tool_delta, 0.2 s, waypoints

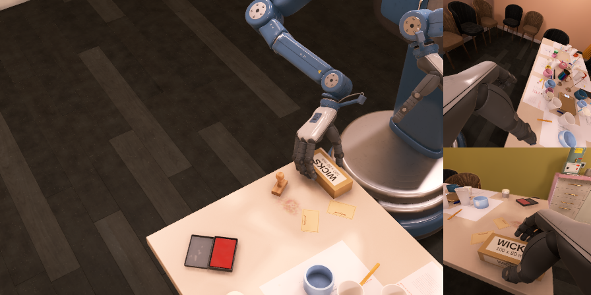R 264 1467 1251, 18 84 -51, -84 -15 -53, 92, tips 22 7 176, 30 121 178, 5 120 178, -18 119 173, -39 124 155. L 491 1139 1100, -39 72 -57, -90 -19 38, 136, tips 21 15 175, 30 -148 177, 6 -149 178, -18 -150 173, -40 -147 146. Camera 1508, -4 73 68, 100 5 0

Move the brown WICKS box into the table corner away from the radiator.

R511503470500500500518t500491500i500510500m500511500r500513500l500509497 L500500500500500500500
